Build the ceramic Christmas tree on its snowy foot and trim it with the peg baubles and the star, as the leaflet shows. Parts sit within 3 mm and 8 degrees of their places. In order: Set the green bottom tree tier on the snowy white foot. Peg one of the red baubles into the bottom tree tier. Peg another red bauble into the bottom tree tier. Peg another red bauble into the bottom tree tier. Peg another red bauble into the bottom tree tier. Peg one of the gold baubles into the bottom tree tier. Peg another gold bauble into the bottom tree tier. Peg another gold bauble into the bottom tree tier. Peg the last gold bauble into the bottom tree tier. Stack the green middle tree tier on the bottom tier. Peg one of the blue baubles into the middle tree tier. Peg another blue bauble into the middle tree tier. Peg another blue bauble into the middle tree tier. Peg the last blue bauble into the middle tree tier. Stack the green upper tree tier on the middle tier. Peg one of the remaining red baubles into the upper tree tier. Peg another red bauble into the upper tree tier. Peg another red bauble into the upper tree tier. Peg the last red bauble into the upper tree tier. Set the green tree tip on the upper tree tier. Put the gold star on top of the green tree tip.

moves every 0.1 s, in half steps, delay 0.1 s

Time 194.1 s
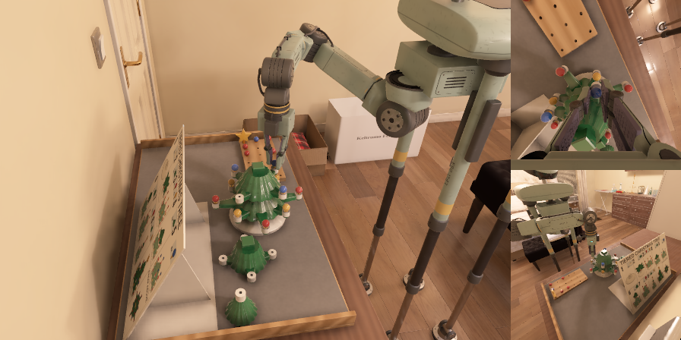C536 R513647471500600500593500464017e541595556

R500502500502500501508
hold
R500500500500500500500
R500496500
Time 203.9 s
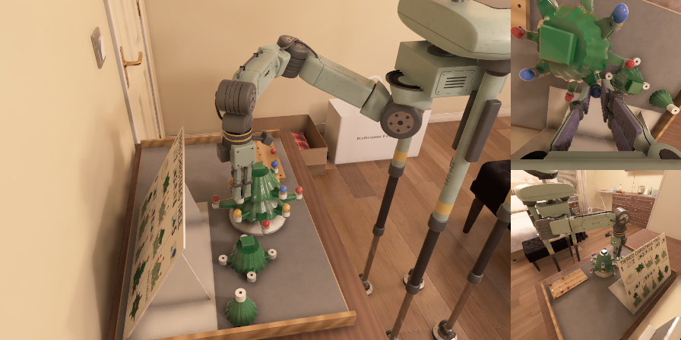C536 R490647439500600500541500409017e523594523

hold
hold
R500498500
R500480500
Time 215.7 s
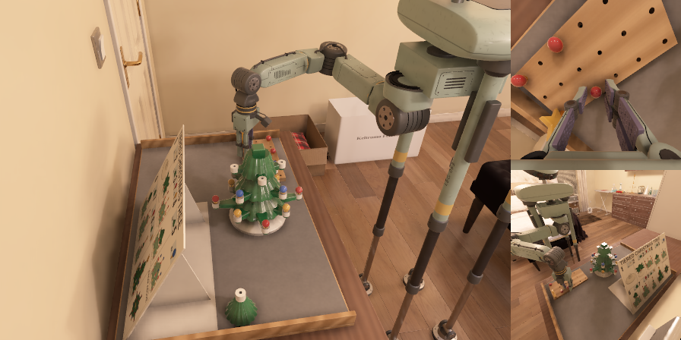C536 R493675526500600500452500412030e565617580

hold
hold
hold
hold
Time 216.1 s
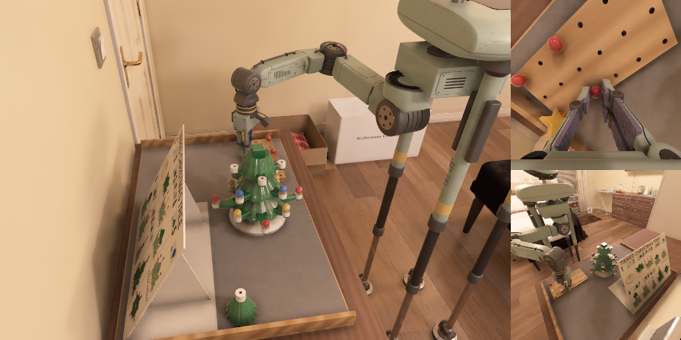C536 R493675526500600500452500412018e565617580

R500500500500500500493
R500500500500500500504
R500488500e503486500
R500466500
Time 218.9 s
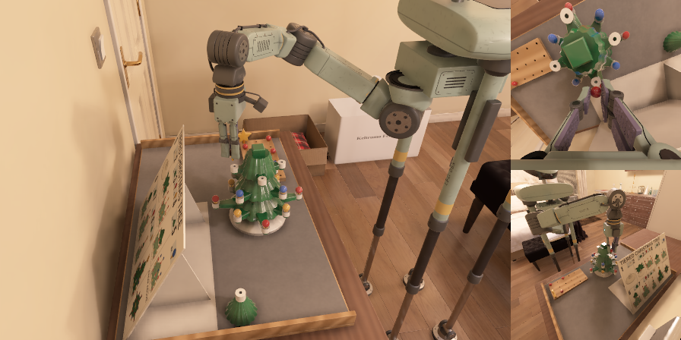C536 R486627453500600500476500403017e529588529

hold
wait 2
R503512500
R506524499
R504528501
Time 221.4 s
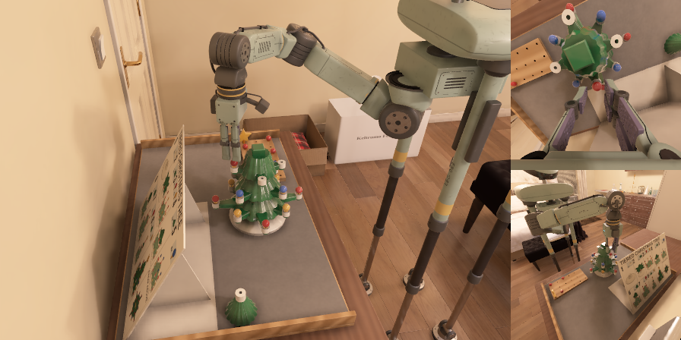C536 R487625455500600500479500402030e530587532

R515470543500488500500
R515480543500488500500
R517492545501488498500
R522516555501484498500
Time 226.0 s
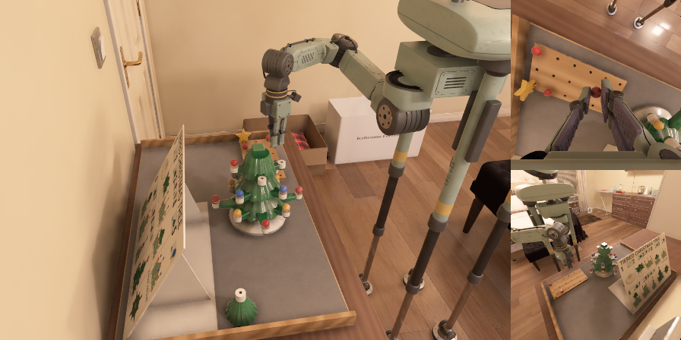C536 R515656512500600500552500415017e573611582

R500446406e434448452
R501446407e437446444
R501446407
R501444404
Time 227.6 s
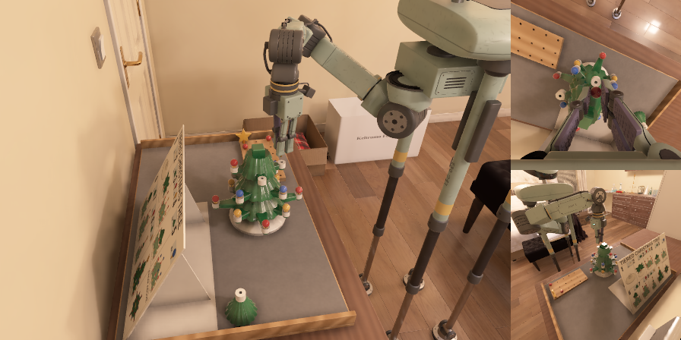C536 R516627457500600500552500415017e536586542

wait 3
R503512502
R505524504
R503528502
R502524501
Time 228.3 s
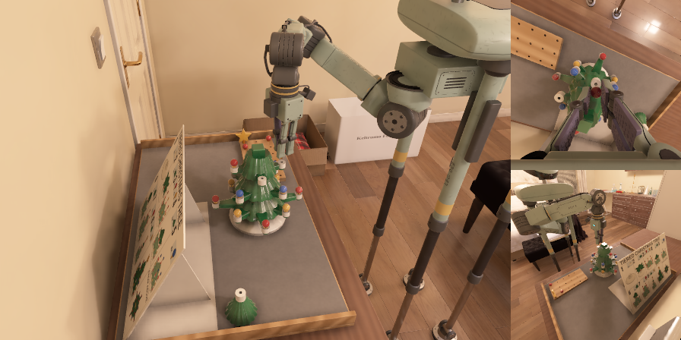C536 R517630457500600500552500415017e536588543

R500514500
hold
hold
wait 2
R500504500
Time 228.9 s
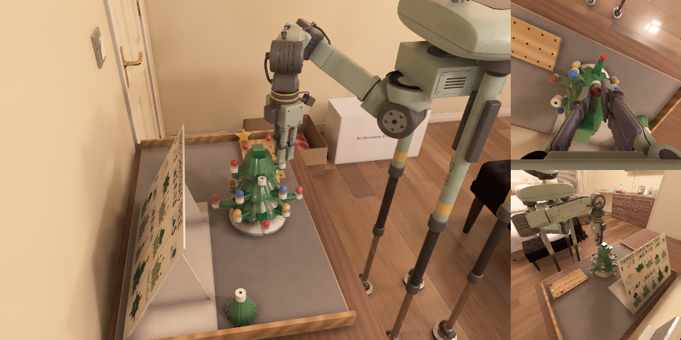C536 R517632457500600500552500415017e536589544

R500508500
R500508500
R500506500500500500510
R500504500500500500509
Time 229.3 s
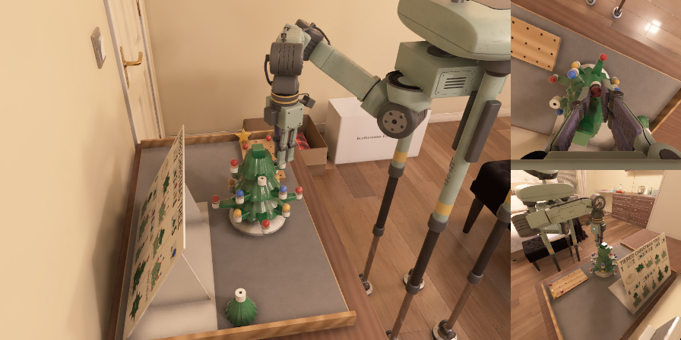C536 R517634457500600500552500415017e535589544

hold
hold
hold
hold
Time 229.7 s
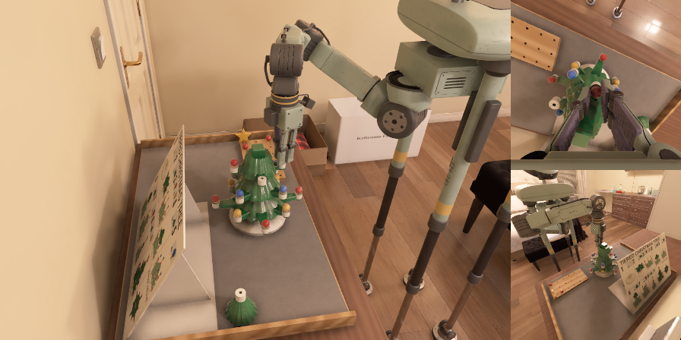C536 R517634457500600500552500415019e535590544

hold
hold
R500496500
R500476500
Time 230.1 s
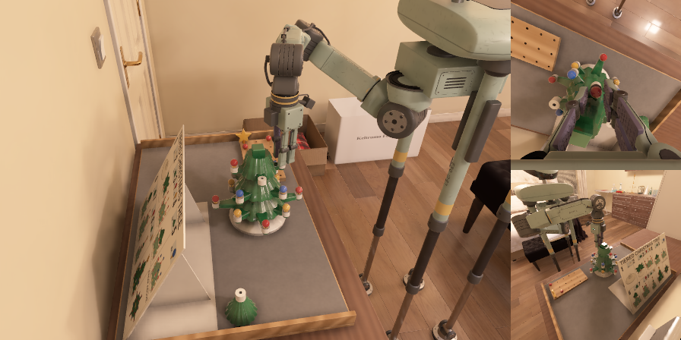C536 R517634457500600500552500415027e535590544

R500456503500500500503e511476495
R497458510
R494472522500498500500
R490492535500494500500
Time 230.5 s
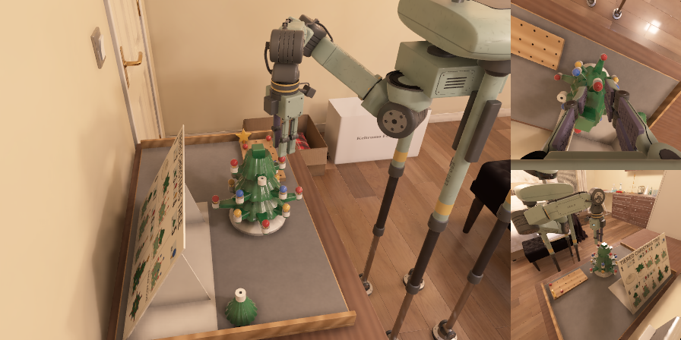C536 R516626460500600500553500415030e537587545

R485504544500492500500
R485514548500494500500
R481520553500494500500
R475532571500490500500e524536552
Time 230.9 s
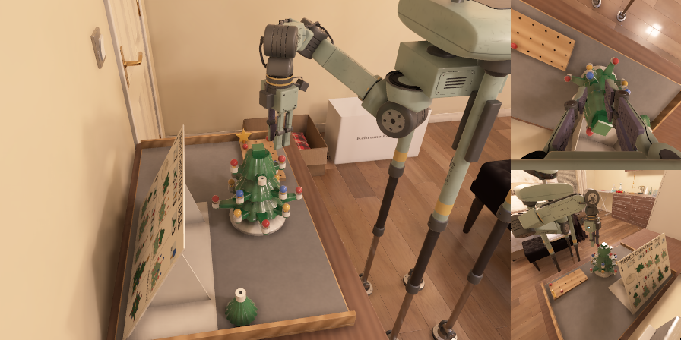C536 R513628469500600500557500418030e540592552

R470544589500486500500e533546564
R469548596500486500500e547534564
R469548596500486500500e556520558
R470550599502486501500e554526554
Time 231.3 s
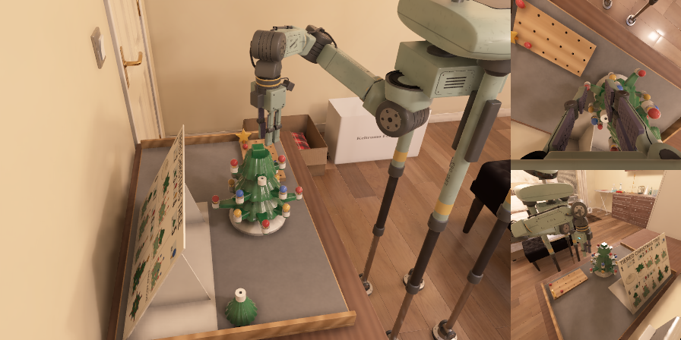C536 R507637486500600499564499423030e546598562

R470548599503486500500e552522548
R468550598502486501500e554514542
R468548598502486501500e549520538
R469548596500488500500e538534533
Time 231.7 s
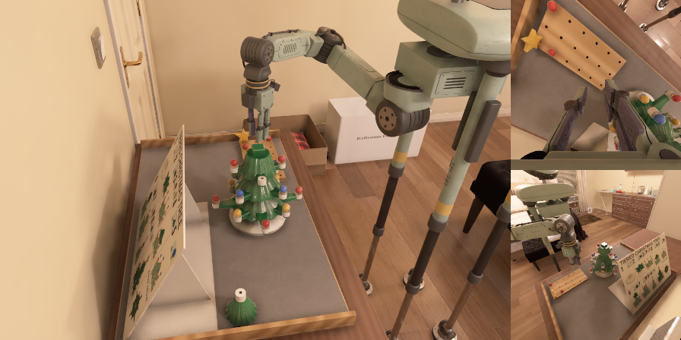C536 R501647507500600500572500430030e558603573

R467550600500486500500e535542530
R468552598502486501500e533540526
R470552592502488501500e525540520
R477550570502490501500e517536515
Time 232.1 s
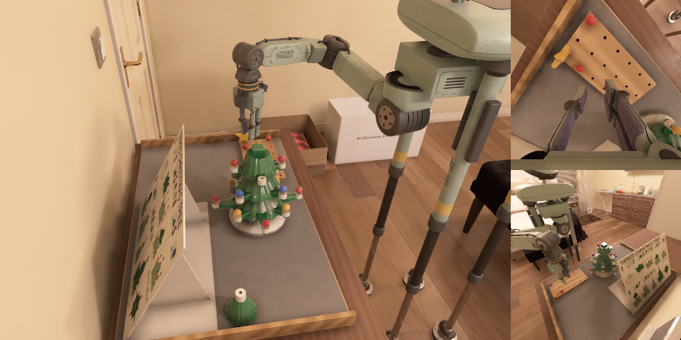C536 R493659530500600500579499438030e566613580

R485550548502492501500e515526511
R492550524
R497550508
R498546499
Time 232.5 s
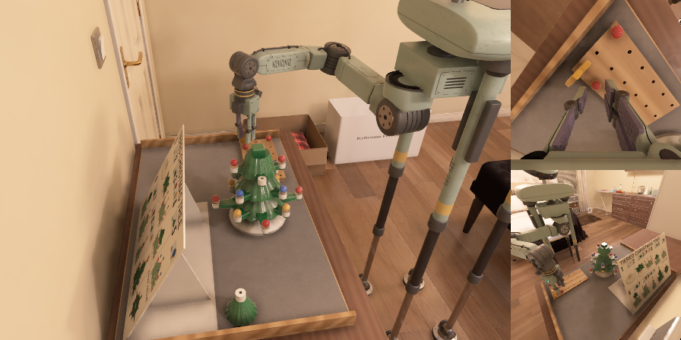C536 R491670536500600500581500441030e568619582

R500542500
R500526500
hold
hold
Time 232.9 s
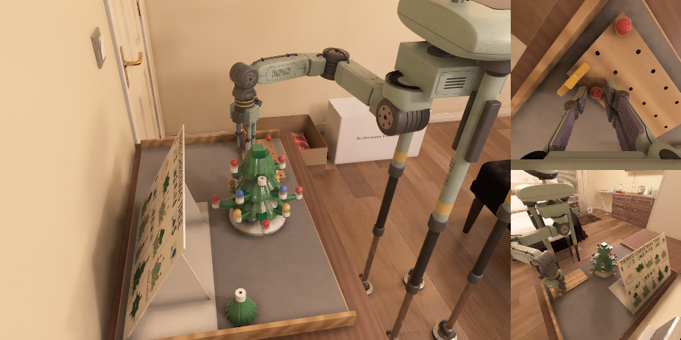C536 R491676536500600500581500441030e568622582

hold
hold
R500500500500500500483
hold
hold
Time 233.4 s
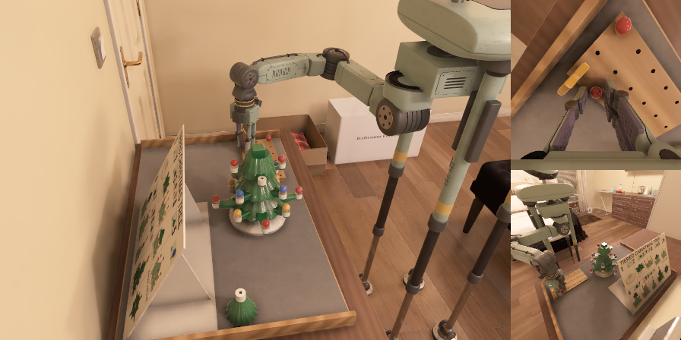C536 R491675536500600500581500441026e568622582

hold
hold
hold
R500496500500500500494
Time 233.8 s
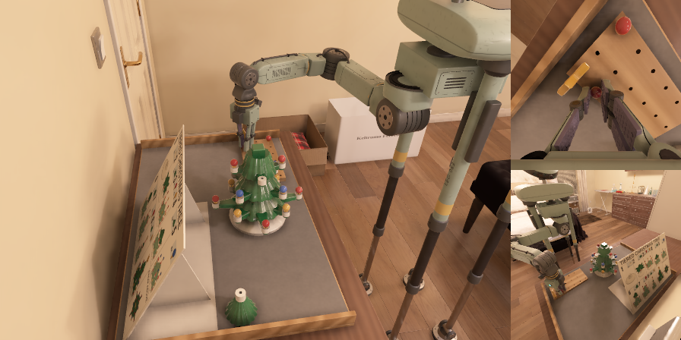C536 R491675536500600500581500441017e568622582

R500478500
R500458497e500472497
R501448486
R504446471500496500500
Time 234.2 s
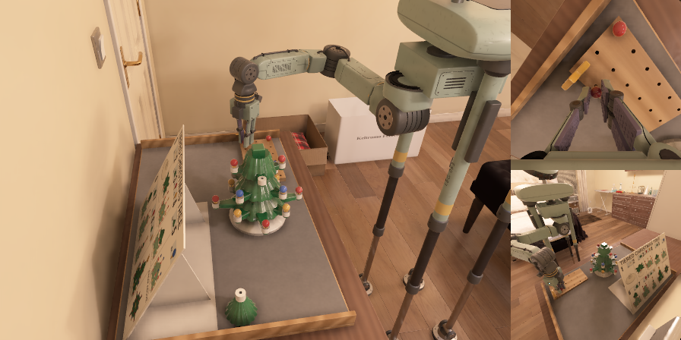C536 R491670536500600500581500441017e568620582

R507444446498494499500
R510438425498492499500
R511436414500490500500e460456471
R511440414501490498500
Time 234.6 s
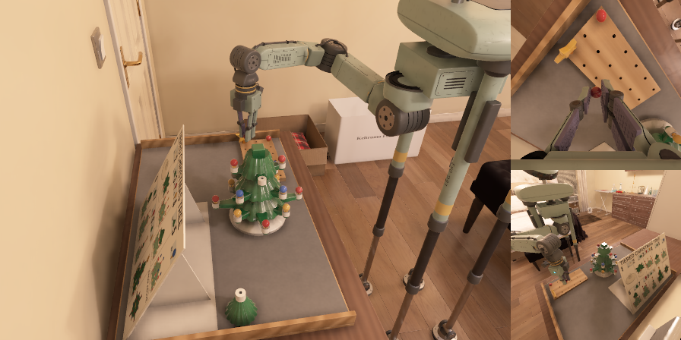C536 R493657523500600500584500445017e564614579

R510440411500490500500
R512438409498488499500e455462460
R513436408498488499500e456456455
R513436408498490499500e457456451
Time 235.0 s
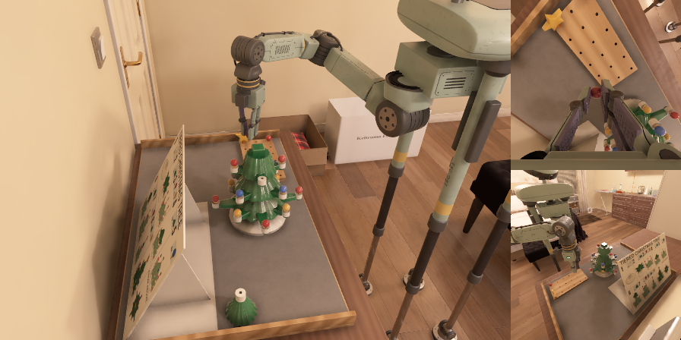C536 R495644505500600500588500452017e555605572

R510440411500490500500e456460448
R512438409500490500500e457460444
R512438409500490500500e460458439
R510440411500490500500e464460437
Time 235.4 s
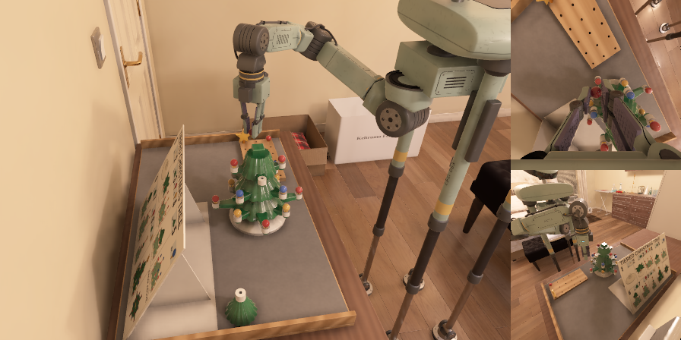C536 R498631486500600501591500458017e545595560

R510440411498490499500e467460434
R511442417497490500500
R509452430499492502500
R507466446500494500500
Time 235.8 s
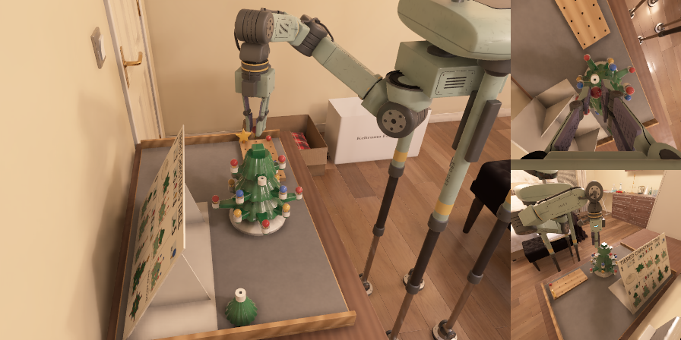C536 R500618466500600500594500466017e537586543

R507476453500494500500
R505482456500494500500e492484464
R505490456500494500500e490486466
R505498459500496500500e488494469
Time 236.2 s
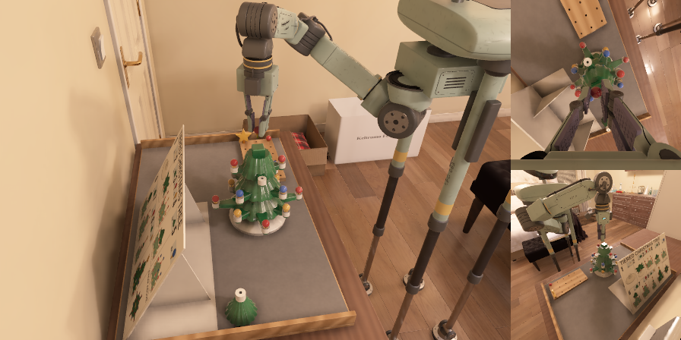C536 R501614458500600500595500469017e535583537

R504504461499496502500e488498472
R505510459499494502500e488500472
R507532450500494500500e482508470
R507554446500494500500e477518471
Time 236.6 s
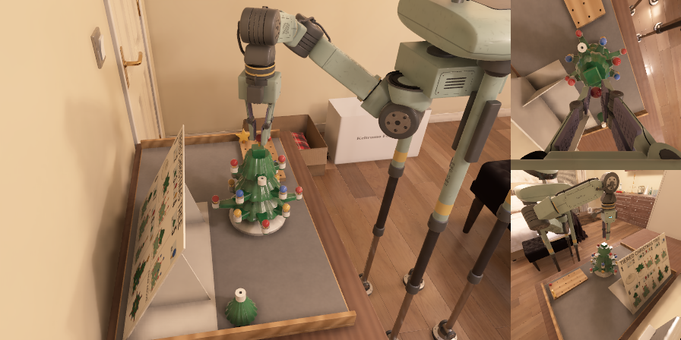C536 R502615449500600500596500473017e533582530

R508560449498494499500e476522472
R505550459497496500500e481518479
R504528478
R501510491
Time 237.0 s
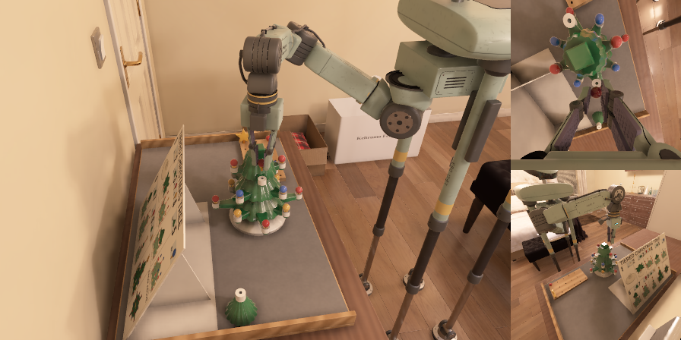C536 R504626439500600500597500476017e528586524

hold
R500498500500498500500
hold
hold
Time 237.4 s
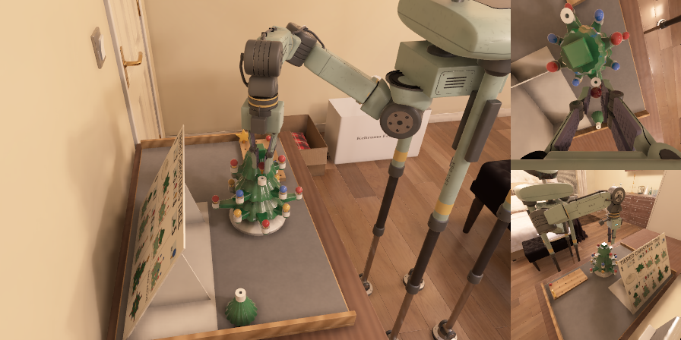C536 R504627439500600500597500477017e527586524

hold
R499512504
R501524506
R501528506
R500524503
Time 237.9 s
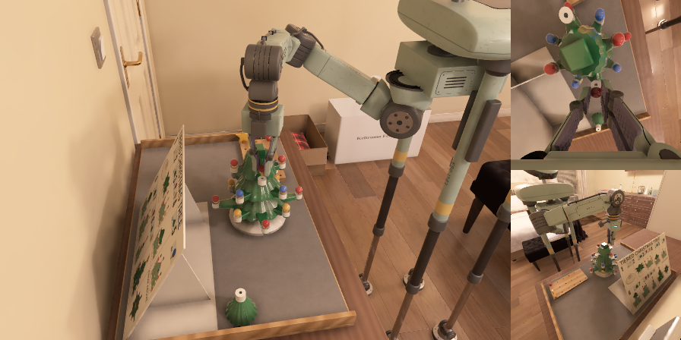C536 R504630440500600500597500477017e527588525

R500514500
hold
hold
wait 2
R500504500
